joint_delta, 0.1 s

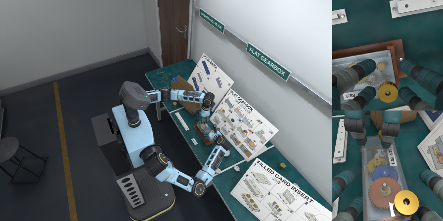R joints 35 30 -34 90 86 -69 36, 533 -52 87, 14 81 -58, 99 -17 0, 72, tips 18 -44 131, 19 44 131, -19 33 132, -19 -35 133. L joints 72 9 -65 62 68 -106 -52, 531 52 98, -13 3 -99, 19 98 0, 25, tips 19 21 131, 19 -21 131, -19 -22 131, -19 22 131. Torso joints 662. Base. Camera -24 -658 1259, 24 60 -76, 91 -42 -4

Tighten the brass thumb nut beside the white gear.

R500500500500500501500500t500500500i500500500m500487498r500513499 L466499558512479512864501t500500500i500499500m500501500r500500500 B500500500
